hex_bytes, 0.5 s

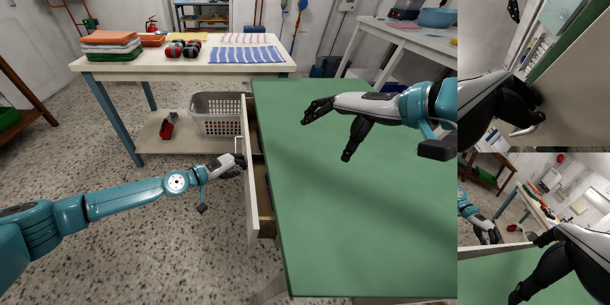R 210 250 291, -14 97 21, -55 -26 79, 96, tips 15 -12 123, 21 102 126, 4 106 126. L 38 467 371, 58 72 38, -60 69 -40, 12, tips 15 -33 125, 21 -61 125, 4 -61 125. Base. Head 0 46. Camera 1218, 0 72 70, 100 0 0

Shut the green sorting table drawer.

80080080080080080000080080080080080080080080080086778F865800800800D91800800800800800800800800800800800800800800
